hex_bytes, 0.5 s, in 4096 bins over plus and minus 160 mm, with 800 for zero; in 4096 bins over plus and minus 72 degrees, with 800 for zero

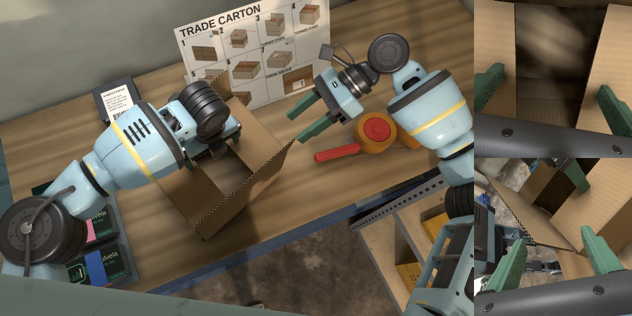R 120 663 314, -72 57 -40, -17 41 89, 64. L -61 746 289, 0 100 1, 83 -1 55, 110. Base. Camera 967, -1 94 34, 100 1 0

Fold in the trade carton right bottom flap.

6E45E87788968984AC6AE800800800800800800000800800800
